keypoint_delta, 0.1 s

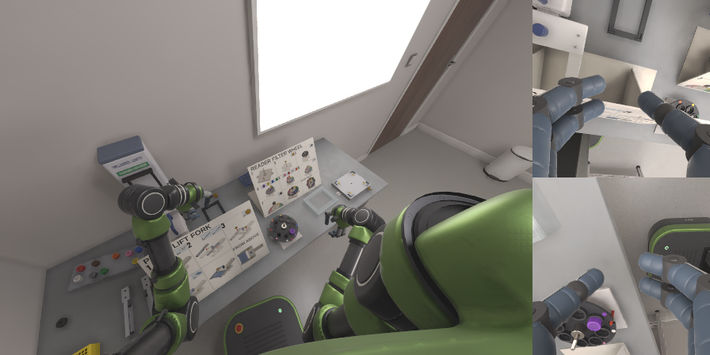R 290 762 345, -11 99 5, 36 9 -93, 30, tips 0 -24 146, 12 23 146, -12 23 146. L -230 549 319, -2 97 24, 72 -15 68, 28, tips 0 23 145, 12 -22 146, -12 -22 147. Base. Camera 1678, 0 77 64, 100 0 0

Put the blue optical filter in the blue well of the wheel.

R500500500498500504502500496t500500500i500500500m500499500 L415515483503498505501500495i500500500m500500500 B500500500
